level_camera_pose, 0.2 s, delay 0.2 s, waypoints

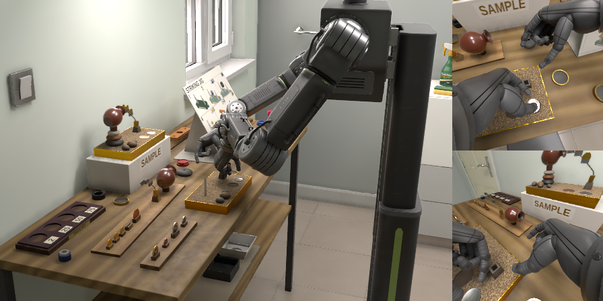R -54 652 1731, 4 74 -67, -100 0 -6, 40, tips 13 3 104, 13 75 105, 5 36 63, -8 34 56, -17 33 50. L 26 664 1672, 48 79 38, 88 -46 -15, 10, tips 12 -23 104, 12 -56 105, 5 -36 62, -8 -34 55, -18 -33 50. Base. Camera 721, 0 34 94, 100 0 0
R487663683504574433400500494040t500500500i500500500m500500500r500500500l500500500 L506666668548579538588454485010t500500500i500500500m500500500r500500500l500500500 B500500500

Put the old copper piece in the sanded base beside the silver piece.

R487663683503574433400501496040m500500501l499500500 L500658660548579538588454485010t500501500i500499499m500499500
